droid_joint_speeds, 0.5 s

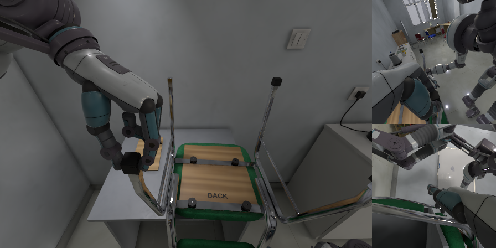R joints 10 22 23 97 111 -100 -153, 441 -319 696, 62 69 -37, -61 72 33, 0, tips 83 118 98, 33 101 130, 7 105 137. L joints 126 58 -73 131 134 -73 -13, 402 88 1204, -26 1 -96, 6 100 -1, 8, tips 25 -38 153, 24 -77 154, 9 -56 78. Torso joints 429. Base. Head 0 35. Camera 227 0 1399, 81 0 -58, 0 -100 0

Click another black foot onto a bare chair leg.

[0.00, 0.00, 0.00, 0.00, 0.00, 0.00, 0.00, 1.00, 0.000, 0.000, 0.000, 0.000, 0.000, 0.000, 0.000, 0.000, 0.000, -0.04, 0.01, -0.01, 0.02, -0.04, 0.02, -0.01, 1.00, 0.001, -0.013, -0.006, 0.003, 0.013, -0.008, 0.000, 0.000, 0.000, 0.000, 0.000, 0.000, 0.000, 0.00, 0.00]
